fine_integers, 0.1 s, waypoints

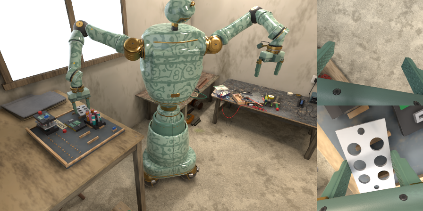R 157 -568 44, 0 0 -100, 46 -89 0, 63. L 342 455 252, 0 0 -100, 0 100 0, 110. Base. Camera 1189 -319 629, -85 17 -50, 20 98 0
15675,-56754,4434,-30523,-7385,-10,6281,34151,45533,25210,-11,-31409,-10,11000,0,0,0

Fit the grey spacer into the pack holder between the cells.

16966,-56456,9455,-30441,-7469,-108,5285,34193,45606,25191,-11,-31412,-3,11000,-2,4,-1
